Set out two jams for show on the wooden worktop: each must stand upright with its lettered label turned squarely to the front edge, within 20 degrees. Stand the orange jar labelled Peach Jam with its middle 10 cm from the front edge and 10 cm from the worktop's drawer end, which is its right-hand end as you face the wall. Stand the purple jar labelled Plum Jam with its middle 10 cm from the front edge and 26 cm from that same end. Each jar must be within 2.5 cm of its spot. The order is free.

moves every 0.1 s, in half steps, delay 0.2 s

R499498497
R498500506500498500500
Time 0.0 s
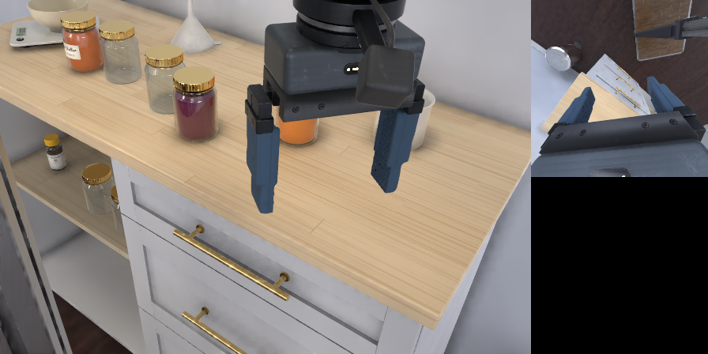C537 R516564328500600499404500472094e458512397

R499502519500492500500
R501508543500484500500
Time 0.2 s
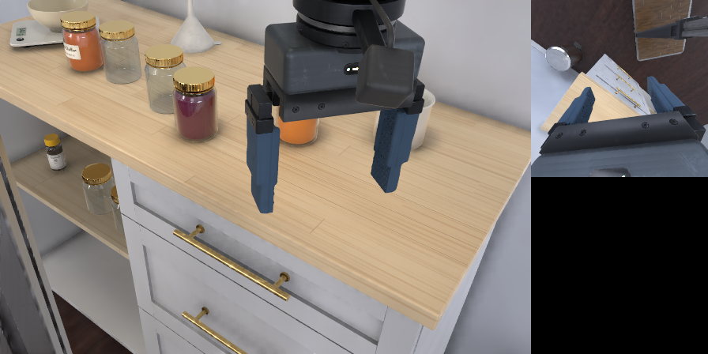C537 R516564328500600499404500472094e458513398

R501514566500476500500
R500518585500470500500
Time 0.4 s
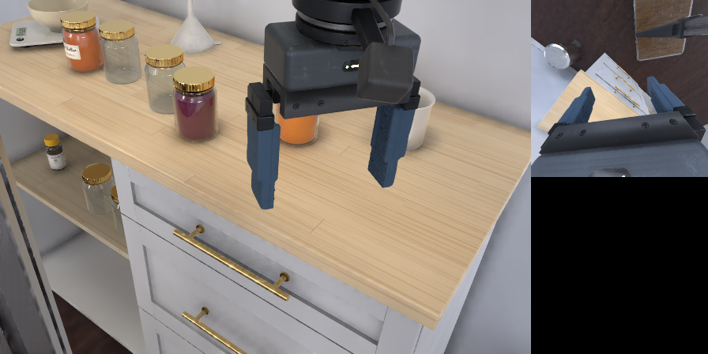C537 R516565333500600499406500466094e456513400

R500520596500468500500
R502522603502466501500
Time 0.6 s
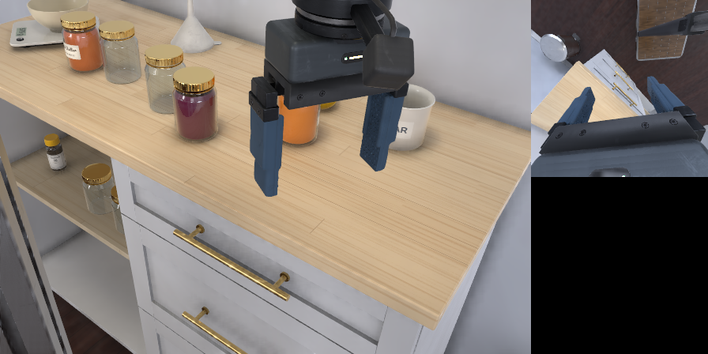C537 R516568345500600499411500454094e451514405

R501522605502464501500
R502520603501464498500
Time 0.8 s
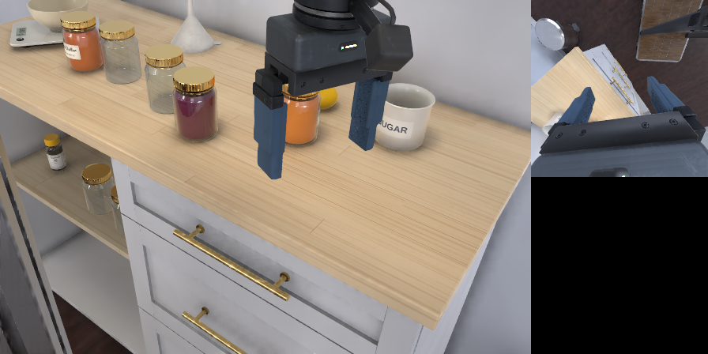C537 R517570356500600499418500443094e446515410

R502520603501464498500
R502520603502464501500
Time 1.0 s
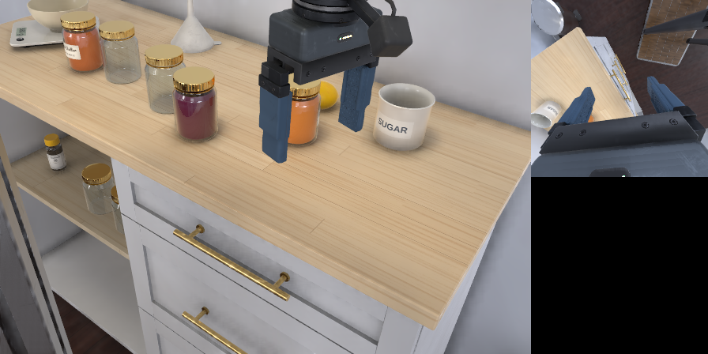C537 R517572365500600499424500435094e441517414

R502522603502464501500
R502522603500464500500
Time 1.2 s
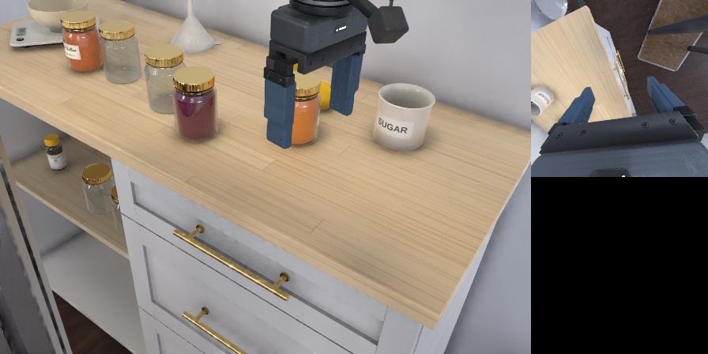C537 R517575379500600500436500423094e437518417

R501522605500464500500
R502522603502466501500
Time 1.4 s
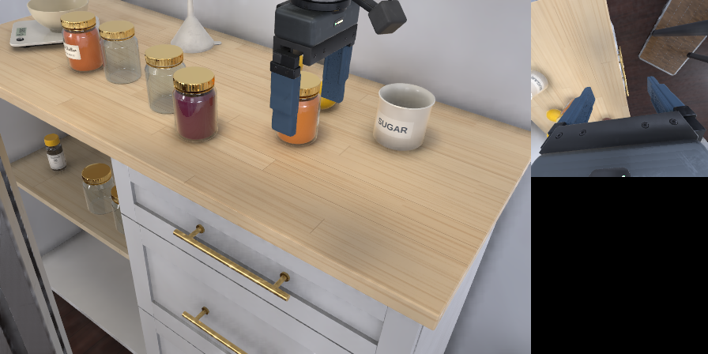C537 R518577388500600499444499417094e433520420

R502520603503466499500
R502520603503464499500
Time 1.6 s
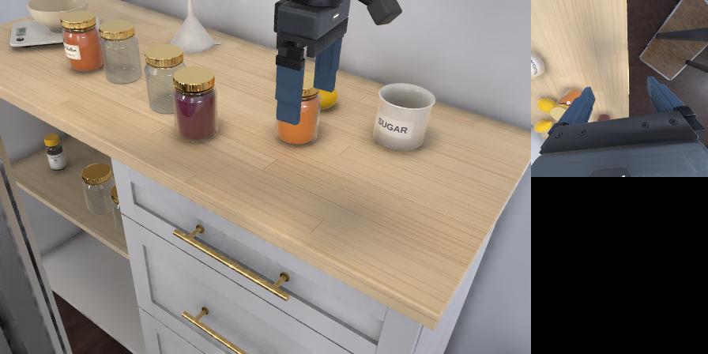C537 R518580399500600499455499410094e431522422

R501522605500464500500
R502522603500466500500
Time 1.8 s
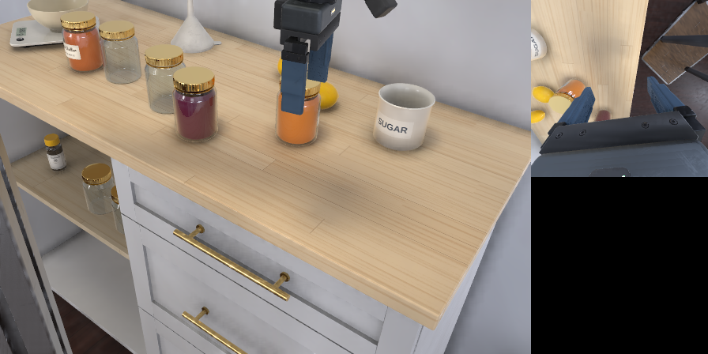C537 R518583411500600500468500405094e429523423

R503520604503464499500
R504520602503464499500
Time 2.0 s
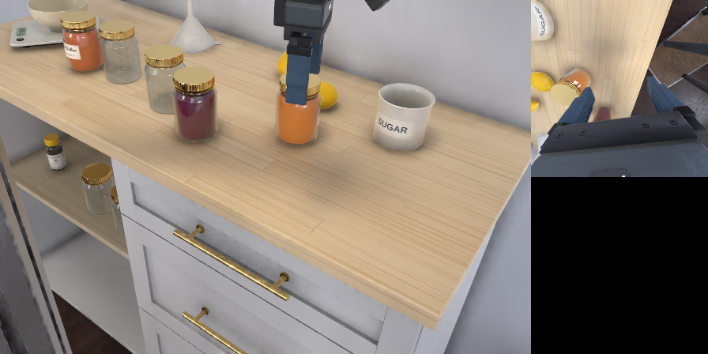C537 R519586422500600499480499402094e428526424

R502522601500464500500
R502522597500468500500
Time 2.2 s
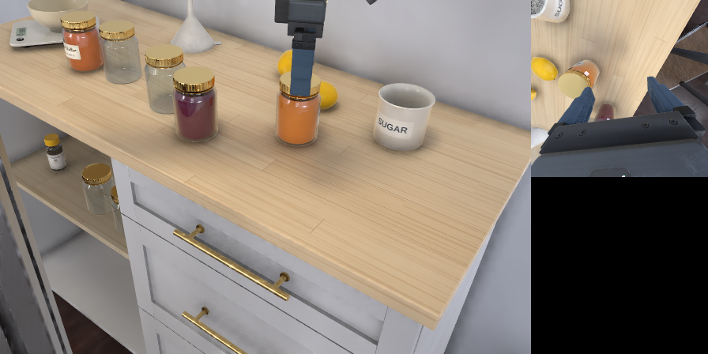C537 R519589436500600499497499400094e429528424

R501520588503470499500
R502514569503476499500
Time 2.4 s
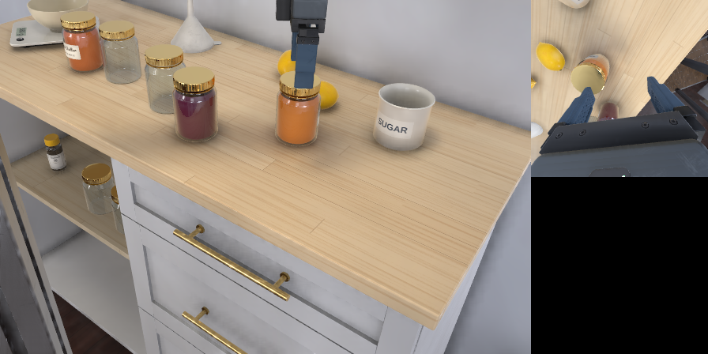C537 R519591444500600499506499400094e432531423

R502506546503484499500
R502502524502492501500
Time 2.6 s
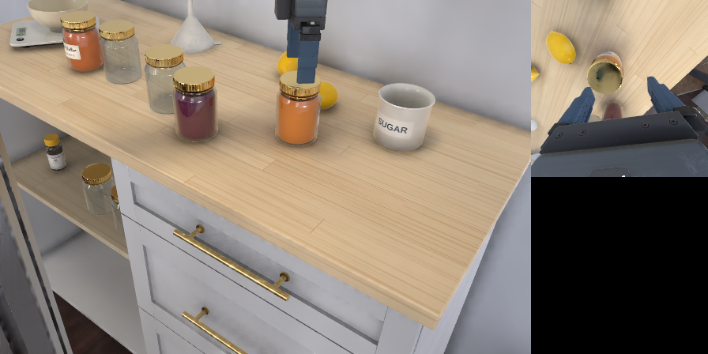C537 R520593452500600499516499401094e434533422

hold
hold
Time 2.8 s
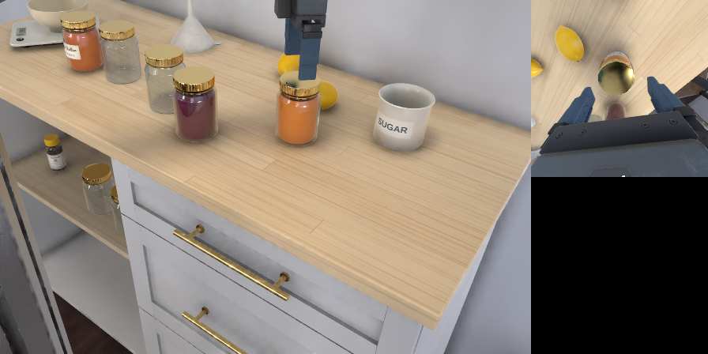C537 R520594456500600500519500402094e436534422

hold
R499496497
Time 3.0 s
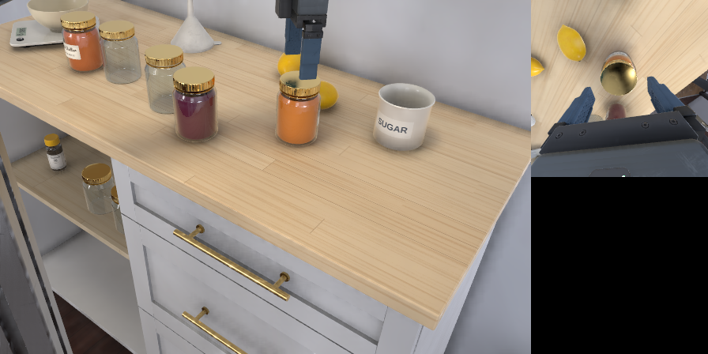C537 R520594456500600500519500402094e436534421

R499496497
R498492495
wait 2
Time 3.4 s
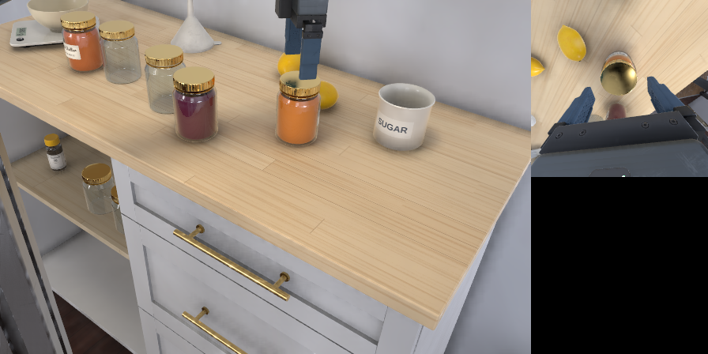C537 R520594456500600500519500402094e436534422

hold
R499510497
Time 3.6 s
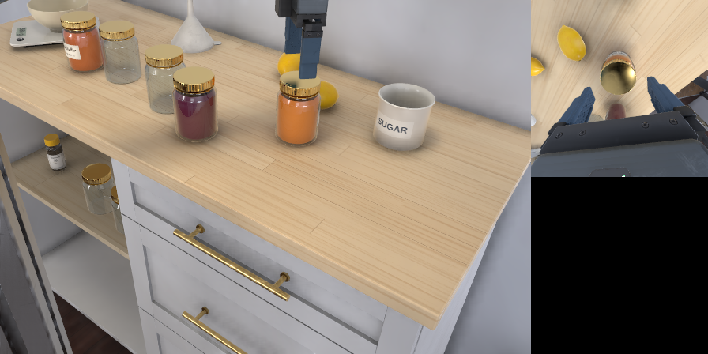C537 R520593456500600500519500402094e436534422

R500526500
R499540502
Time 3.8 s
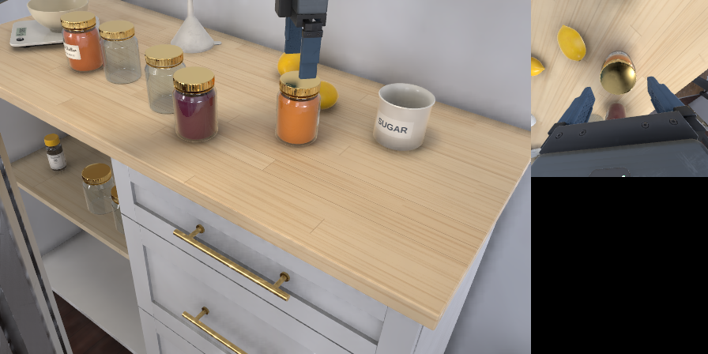C537 R520594456500600500519500402094e436534422

R500542500
R498538499
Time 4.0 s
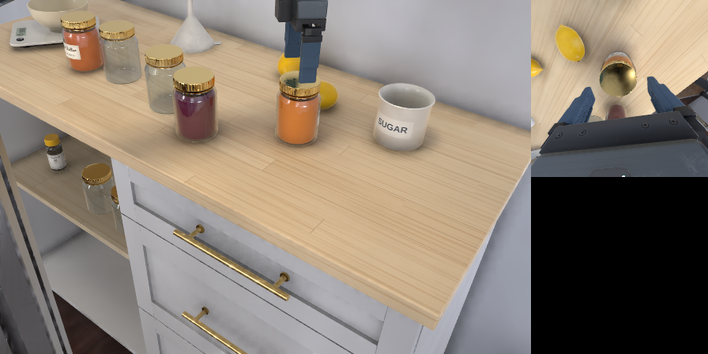C537 R520598456500600500519500402094e436537422

R499528497
R499514497
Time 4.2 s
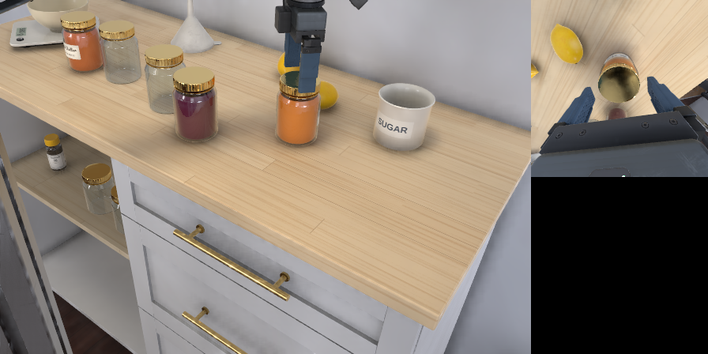C537 R520603456500600500519500402094e437539422

hold
R499496497
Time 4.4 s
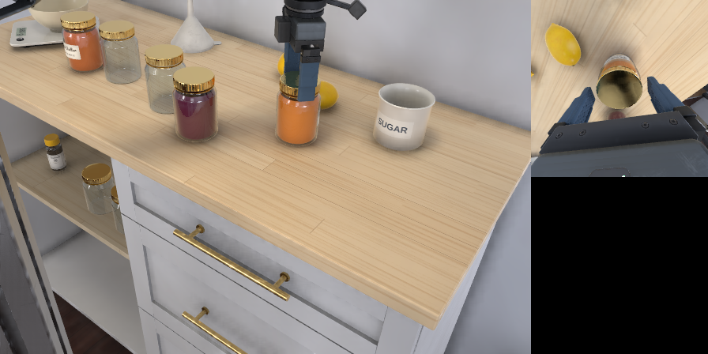C537 R520606456500600500519500402094e437541422

R499496497500500500460
R499496497500500500460
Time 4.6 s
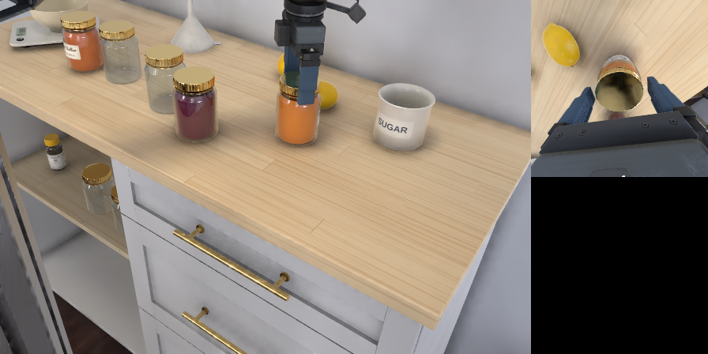C537 R520606456500600500519500402094e437541422

R499496497501500498460
R497496497501500498460
R497494497500498500460
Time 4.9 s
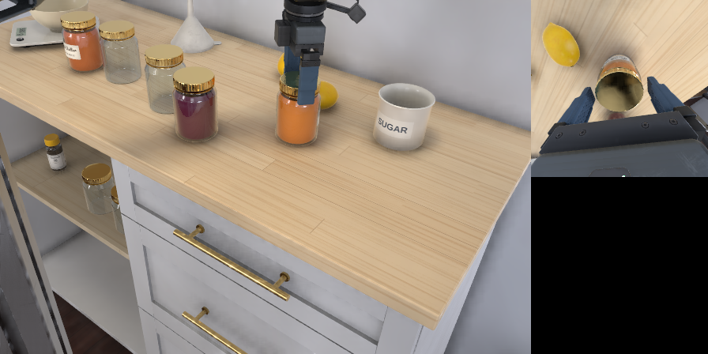C537 R520606456500600500519500402086e436541422

R499496497500500500460
R501492498500500500490
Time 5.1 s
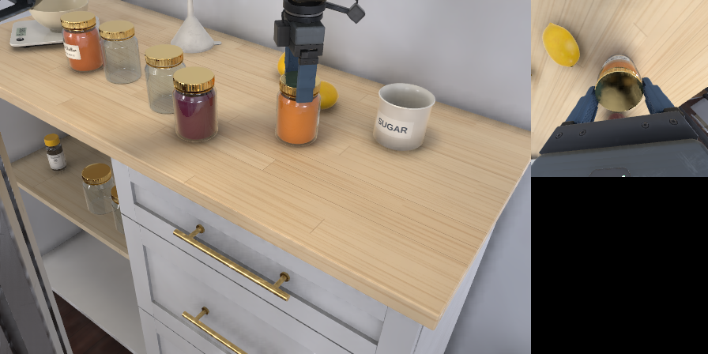C537 R520606456500600500520500402072e436541422

R499482497500500500490
R499468497500500500490
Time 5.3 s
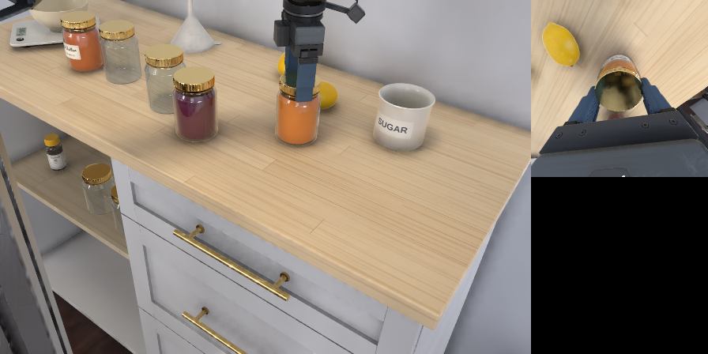C537 R520606456500600500520500402072e436541422

R499458497
R499454497
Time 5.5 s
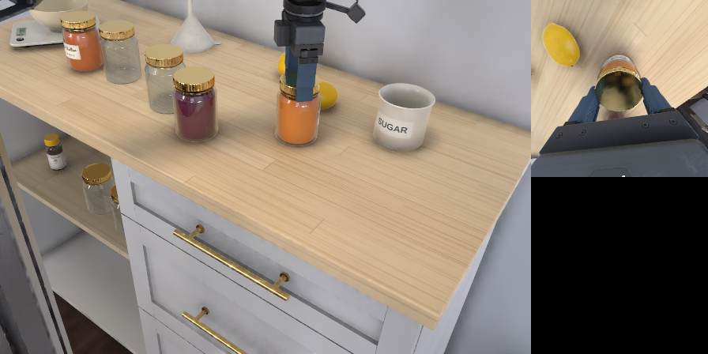C537 R520605456500600500520500402071e436540422

R499466497
hold
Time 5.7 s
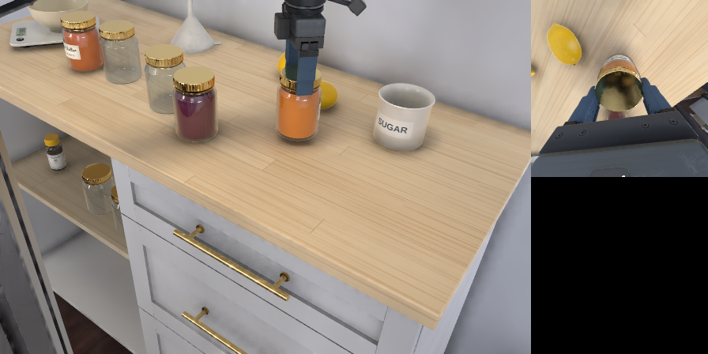C537 R520600456500600500520500402071e436538422

hold
hold
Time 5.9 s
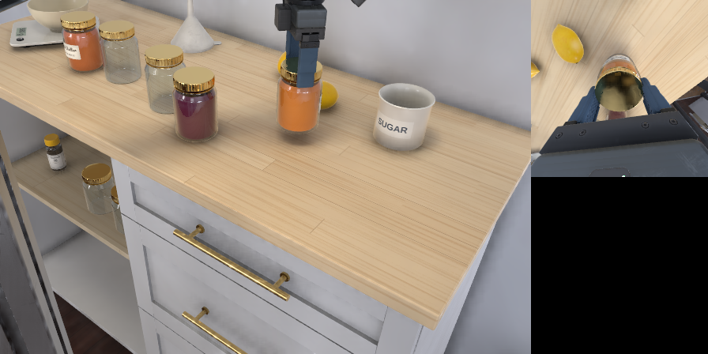C537 R520599456500600500520500402071e436537422

hold
R504492489500510500500
R509492476500522500500
